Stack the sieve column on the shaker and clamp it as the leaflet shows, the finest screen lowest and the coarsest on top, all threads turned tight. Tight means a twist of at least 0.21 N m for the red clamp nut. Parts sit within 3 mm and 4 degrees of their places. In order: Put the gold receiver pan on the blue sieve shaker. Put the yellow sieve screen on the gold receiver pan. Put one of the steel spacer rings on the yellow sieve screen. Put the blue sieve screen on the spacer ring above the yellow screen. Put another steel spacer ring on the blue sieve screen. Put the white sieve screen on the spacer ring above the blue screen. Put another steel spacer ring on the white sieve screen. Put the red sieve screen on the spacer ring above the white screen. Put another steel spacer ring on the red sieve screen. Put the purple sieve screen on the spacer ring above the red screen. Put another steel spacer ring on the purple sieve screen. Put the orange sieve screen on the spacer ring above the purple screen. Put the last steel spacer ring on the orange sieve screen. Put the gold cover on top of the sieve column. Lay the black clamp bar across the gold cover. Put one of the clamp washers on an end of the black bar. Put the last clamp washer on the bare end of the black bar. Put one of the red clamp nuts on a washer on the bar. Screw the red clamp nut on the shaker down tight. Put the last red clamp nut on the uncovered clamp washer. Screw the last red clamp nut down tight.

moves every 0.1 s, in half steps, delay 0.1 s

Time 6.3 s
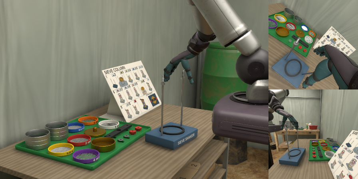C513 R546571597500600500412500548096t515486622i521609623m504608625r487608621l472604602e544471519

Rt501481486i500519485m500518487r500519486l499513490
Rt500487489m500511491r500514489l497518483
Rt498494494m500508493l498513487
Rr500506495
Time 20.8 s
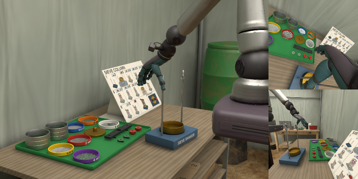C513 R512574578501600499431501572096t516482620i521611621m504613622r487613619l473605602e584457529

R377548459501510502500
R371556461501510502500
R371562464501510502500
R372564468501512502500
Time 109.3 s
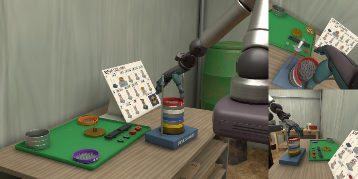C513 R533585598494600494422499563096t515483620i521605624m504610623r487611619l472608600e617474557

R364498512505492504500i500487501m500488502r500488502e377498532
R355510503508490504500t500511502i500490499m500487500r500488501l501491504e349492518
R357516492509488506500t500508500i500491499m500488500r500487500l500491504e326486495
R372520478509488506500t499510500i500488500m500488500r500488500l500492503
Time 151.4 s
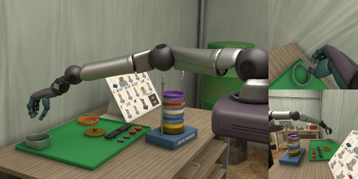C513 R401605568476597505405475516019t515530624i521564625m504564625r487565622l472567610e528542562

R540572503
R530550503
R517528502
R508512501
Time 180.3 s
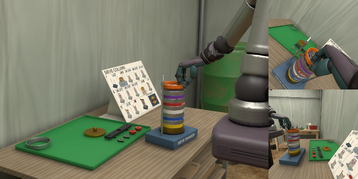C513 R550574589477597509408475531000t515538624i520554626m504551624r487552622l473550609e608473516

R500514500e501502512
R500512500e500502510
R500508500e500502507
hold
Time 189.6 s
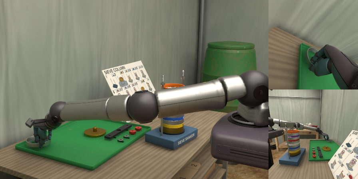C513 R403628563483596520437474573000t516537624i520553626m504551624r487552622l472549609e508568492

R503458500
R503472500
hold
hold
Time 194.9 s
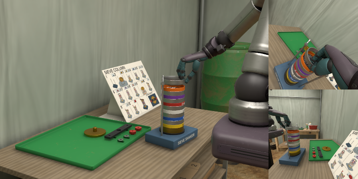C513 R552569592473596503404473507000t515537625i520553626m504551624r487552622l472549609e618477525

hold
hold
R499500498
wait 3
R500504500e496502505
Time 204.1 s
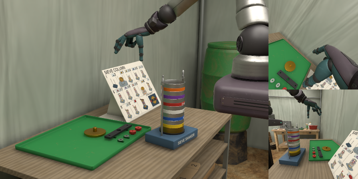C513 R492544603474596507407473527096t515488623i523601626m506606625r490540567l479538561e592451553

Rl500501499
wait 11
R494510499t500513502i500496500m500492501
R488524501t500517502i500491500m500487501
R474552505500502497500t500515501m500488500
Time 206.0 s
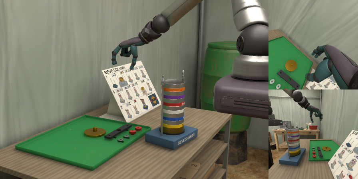C513 R486557604478597507407476529060t515511625i524588626m506586626r490540566l479539560e587457562

R437622509495512486500t500509500i500489500m500488500
R437624509496514485500t500502500i500489500m500494500
R437624509496514485500t500502500i500495500m500494500
R436624511496514485500t500503500i500495500
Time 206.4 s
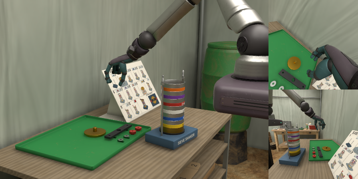C513 R475579606487599505408486537037t515520625i524573626m506573626r490540566l479539560e565471568

R436624511496512488500t500504499i500498499m500496499l500500499
R436624511496512488500t500502500i500497500m500499500
R437624509495512486500
R437620509496512488500l501500500
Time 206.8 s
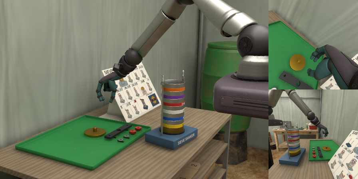C513 R466597608494600503410493543031t515524624i524570625m506570625r490540566l478539559e550481567

R439614508496512488500
R445602506
R454586505e429604458
R468564504e456582475
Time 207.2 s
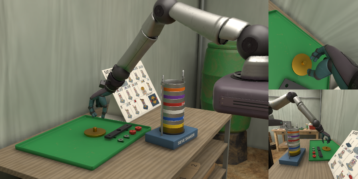C513 R456617610500600500412500548031t515523625i524570626m506570626r490540566l479539559e527502557

R480542503e474558485
R490524500e488534494
R497510500500500500500e492520496
Re497510500
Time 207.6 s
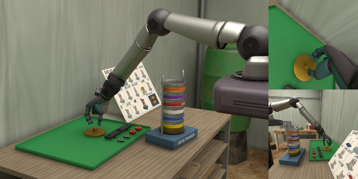C513 R453623610500600500413500549031t515523625i524570626m506570626r490540566l479539559e524509555

hold
hold
hold
R503512500
R503524500
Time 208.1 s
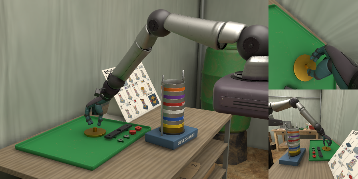C513 R453623610501600500413500548031t515523625i524570626m506570626r490540566l479539559e524509555

R503536500
R502536499
R503528498
hold
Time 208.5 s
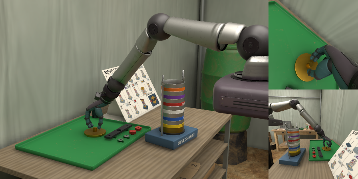C513 R453628610501600500413501549031t515523625i524570626m506570626r490540566l479539559e524514556

hold
Rt500506500i500494500m500494500
hold
Rt500506500i500494500m500494500
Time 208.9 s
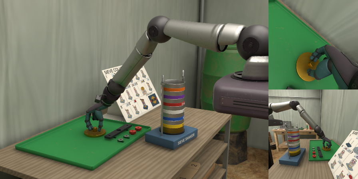C513 R453630610501600500413500549029t515525625i524568626m506568626r490540566l479539559e524515557

Rt500506500i500494500m500494500
Rt500506500i500494500m500494500
Rt500506499i500493499m500494499
Rt500501499i500498499
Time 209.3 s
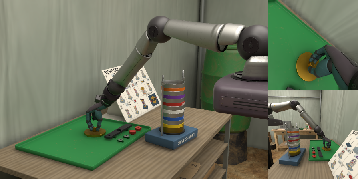C513 R453630610501600500413500549013t515532625i524560626m506560626r490540566l479539559e524515557

Rt501506498i499497499
Rt501511497i499496499m500496498r500501498l500500498
Rt501515496i499494498m500495497r500500497
R503496500r500500497l501500497
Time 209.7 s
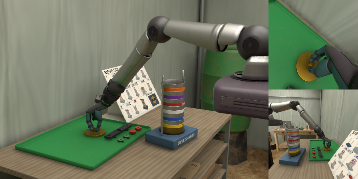C513 R453630610501600500413500548011t515533624i524559626m506559626r490541564l479539558e524515557

R503490500t501513496m499494497r500500497
R503482500i498493498r500500497l501501498
R502470499r500500497l500500498
R502460499
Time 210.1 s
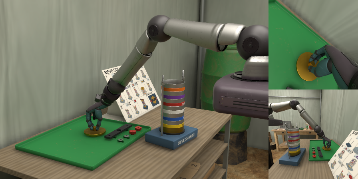C513 R453628610500600500413500549010t515534624i524559626m506559625r490540561l479540555e524514557

R502460499r500501497l500500498
R502466499
R504478499
R503488500r499501498l500501498
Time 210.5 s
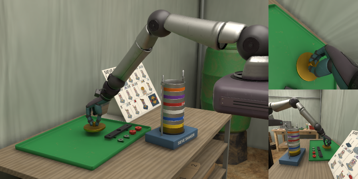C513 R453623610500600500413500548010t515534624i524559626m506559625r490541558l479540553e524509556

R503494500
hold
Rr500502499l500501499
hold
R504496499
R512486499
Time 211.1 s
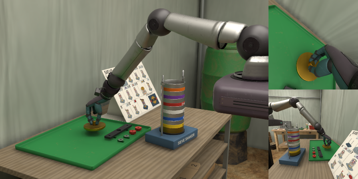C513 R453622610501600500413500548010t515534624i524559626m506559625r490543556l478541551e524508555

R522472499
R543448498
R564428495498502501500
R585410497
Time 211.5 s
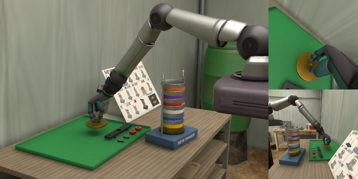C513 R458616610500600500413500549010t515534624i524559626m506559625r490543556l478541551e529500558

R595398494498504501500
R599392496
R602390496498504501500
R602390499
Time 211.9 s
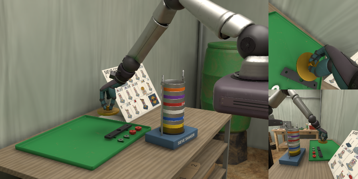C513 R471602610500600500414500550010t515534624i524559626m506558625r490543556l478541551e539485562

R603390501498504501500e583398478
R603390501e577402465
R603390501498504501500e573406453
R604392500e572412446
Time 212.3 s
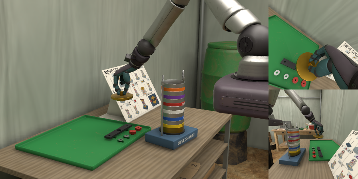C513 R489582610499600500415499552010t515534624i524559626m506558625r490543556l478541551e557465558

R608396497498504501500t500511496i499492497m500495498e571418442
R614404492498504501500e575424439
R619412486498504501500e578430437
R626428476498504501500e582438436
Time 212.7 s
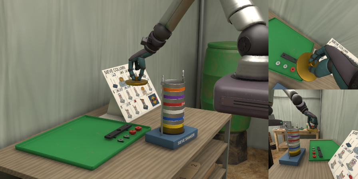C513 R506567609498600499416498554009t514534624i524558625m506559625r490543556l478541551e570452549

R631444465e582446436
R633464454498504501500
R629482449t502512497
R615498447
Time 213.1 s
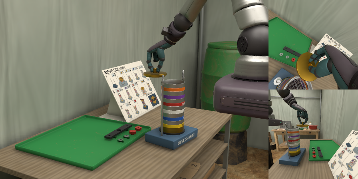C513 R524560604497600499417498556009t514534624i524558625m506559625r490543556l478541551e580445542

R596510451
R568516464
R544518475
R522512486
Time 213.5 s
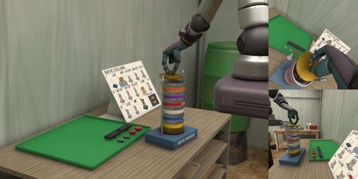C513 R539561597497600499417498556009t514534624i524558625m506559625r490543556l478541551e591442536

R511508492
hold
R503500498
hold
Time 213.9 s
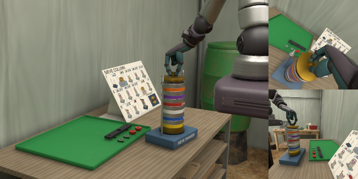C513 R540563596497600498417498556009t514534624i524558625m506559625r490543556l478541551e591442536

hold
R502504499502500499500
R502510499503500498500
R502514499
R502516499
R502514499
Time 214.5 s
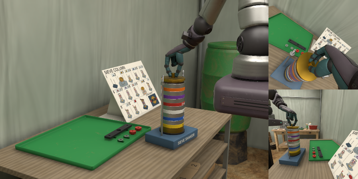C513 R540564596498600500417498556009t514534624i524558625m506559625r490543556l478541551e591442537

R502514499t503512496i498492497
hold
Rt502509497i498494498m500496498
Rt500503500i499498500m500499500
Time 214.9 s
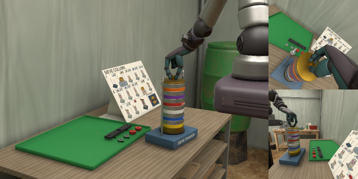C513 R540566596498600500417498556009t515534624i524558625m506558625r490543556l478541551e592443540

Rt500499500i500501500m500501500
Rt500497500i501503500m500504500
Rt500495500i500505500m500505500
Rt500490500i500512500m500511500r500498504l500499504
Rt500490500i499509500m500508500r500499503l500499503
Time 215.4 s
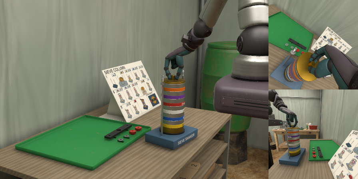C513 R540566596498600500417498556018t514530624i524563626m506563625r490543556l478541551e592443540

Rt501491500r500498506l501498505
R502500499r500499504l500500503
Rm501500500r500500504l500500503
Ri500499500r500500502l500500503
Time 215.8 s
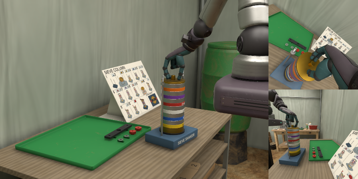C513 R540566596498600500417498556035t515521624i524570626m506570625r490541562l478540556e592443540

Rt501500500r500500502l501500502
Rr500500502
Rt500501500r500500502l501500501
Rr500499501
Rt500502500r500499501l500499501
Rt500502500
R502498499t500502500
R502488499t500503500
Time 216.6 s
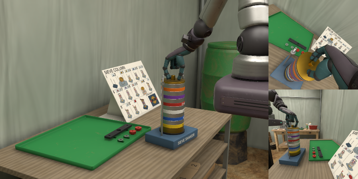C513 R541566596498600500417499556033t515522624i524569626m507570625r490540566l478539560e592443540

R499474498
R492456499
R477446500
R450454503
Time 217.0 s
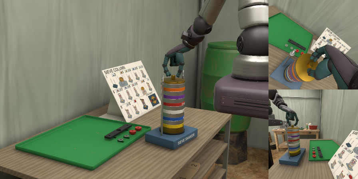C513 R540562596498600500417498556030t515524624i524569626m507570625r490540566l478539560e591442537

R419474505500498500500t500494500i500506500m500506500
R394502509t500491500i500508500m500508500
R381528511502496499500
R382554516502496499500
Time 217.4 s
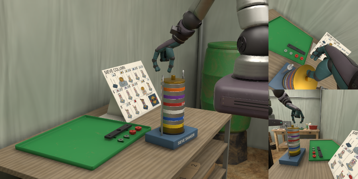C513 R525560598498600500417499555045t515517624i524577626m507577625r490540566l478539560e584443537

R389574518502494499500t500499500
R404592522
R415604523500496500500
R426612525500496500500
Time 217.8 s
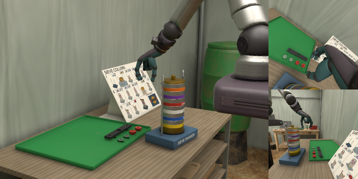C513 R508573601499600500415500553047t515516624i524577626m507578625r490540566l478539560e575453553

R431616524500496500500
R434618525500494500500
R435618526
R435620526501496502500
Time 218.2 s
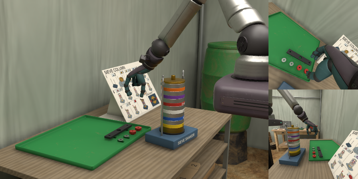C513 R497592605500600499414500550047t515516624i524577626m507578625r490540566l478539560e570470570

R434620525503496500500
R436620525503496500500
R440614523
R447604519500496500500
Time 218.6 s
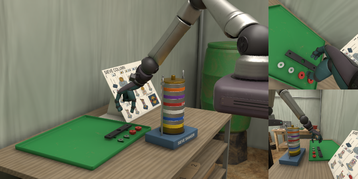C513 R486611609500600500413500548047t515516624i524577626m507578625r490540566l478539560e562489579

R458588514
R472564509
R482544506
R492524503
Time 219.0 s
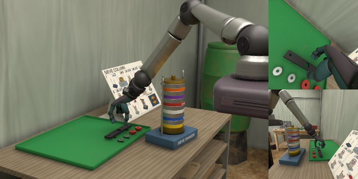C513 R481623611500600499412501547047t515516624i524577626m507578625r490540566l478539560e556501580

hold
hold
hold
hold
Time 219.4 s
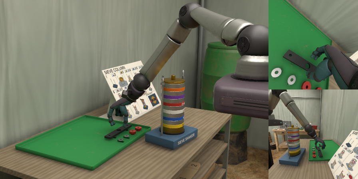C513 R480625612500600500412500547047t515516624i524577626m507578625r490540566l478539560e555503581

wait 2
Re495498496
Re488498494
hold
Re487496492
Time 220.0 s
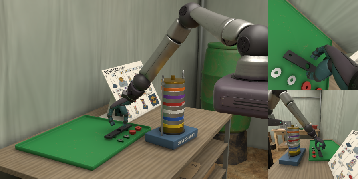C513 R480625612500600500412500547047t515516624i524577626m507578625r490540566l478539560e555503580

hold
Re487496492
hold
hold
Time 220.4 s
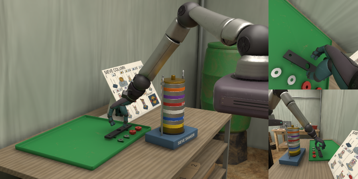C513 R480625612500600500412500547047t515516624i524577626m507578625r490540566l478539560e553502579

Re488500494
hold
hold
Re490498493
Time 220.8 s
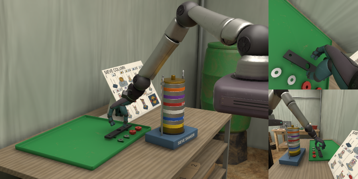C513 R480625612500600500412500547047t515516624i524577626m507578625r490540566l478539560e552502579

hold
hold
Re487498492
hold
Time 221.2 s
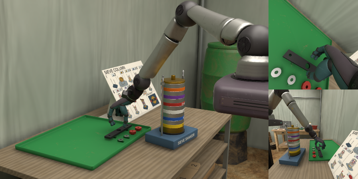C513 R480625612500600500412500547047t515516624i524577626m507578625r490540566l478539560e551501578

hold
hold
hold
hold
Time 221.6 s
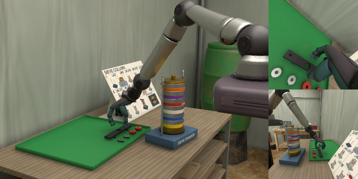C513 R480625612500600500412500547047t515516624i524577626m507578625r490540566l478539560e550501577

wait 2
R502504499
R502512499
R500524497
R500534497
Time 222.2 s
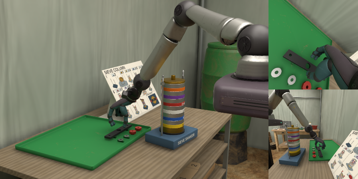C513 R480626612500600500412500547047t515516624i524577626m507578625r490540566l478539560e550501577

R502534496
R502528496
hold
hold
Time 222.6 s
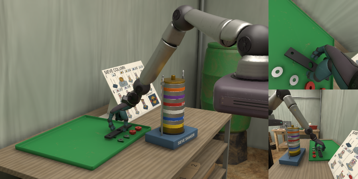C513 R480631611500600500412500547047t515516624i524577626m507578625r490540566l478539560e548506578

R502502499
hold
Rt500505500i500494500m500495500
hold
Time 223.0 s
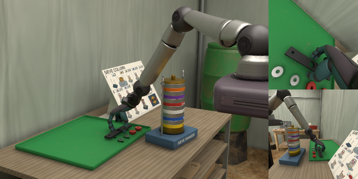C513 R480632611500600500412500547044t515517624i524576626m507577625r490540566l478539560e548506578

Rt500505500i500494500m500495500
Rt500504500i500494500m500495500
Rt500504500i500494500m500495500
Rt500504500i500494500m500495500
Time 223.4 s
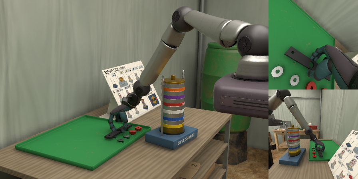C513 R480632611500600500412500547031t515522624i524568626m507570625r490540566l478539560e548506578

Rt500499500i500499500m500495500
Rm500495500
Rt500505499i500495499m500499499
Rt501515497i499491498m499496498r500500498l501500498
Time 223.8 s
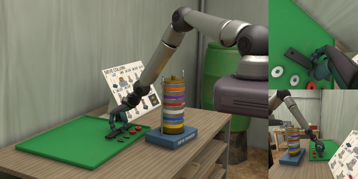C513 R480632611500600500412500547030t515521624i524566626m507566626r490540566l478539560e548506578

Rt502523495i499489497m499493497r500500497
Rt502523494i498488497m499491497r500500497l501500497
R502494499i498487496m500490496r500500497
R502488499t502522494r500500497l501500497
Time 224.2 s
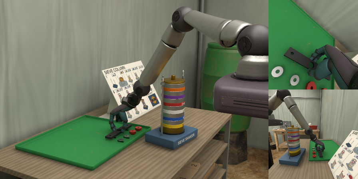C513 R480632611500600500412500547027t515524624i524565626m506566625r490540563l479539557e548506578

R502478499r500500497
R502464499r500500497l500500498
R502460499m499491497r500500497l500500498
R502462499
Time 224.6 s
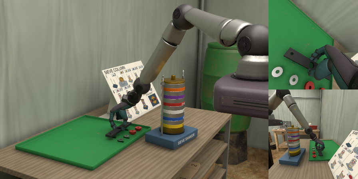C513 R480628611500600500412500547027t515524624i524565626m507566625r490540559l479539554e549503577

R500474497r500501498l500501498
R500484497
hold
R502496499t503523493r499501499l500501499
